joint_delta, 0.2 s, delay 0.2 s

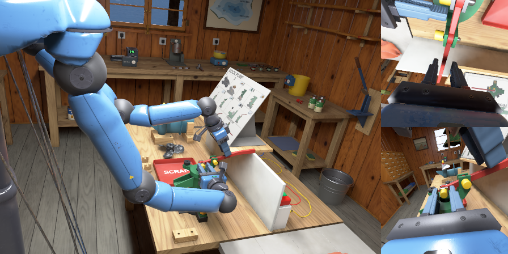R joints 17 18 60 90 -87 77, 583 -134 999, 33 94 0, 94 -33 0, 27. L joints -33 44 61 -6 -76 12, 683 -145 1056, 46 -18 -87, 35 94 0, 32. Torso joints 777. Base. Camera -136 -884 1623, 59 70 -40, 79 -60 11

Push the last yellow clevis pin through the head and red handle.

R500499501500501500507 L508448662506392481507 B500500500
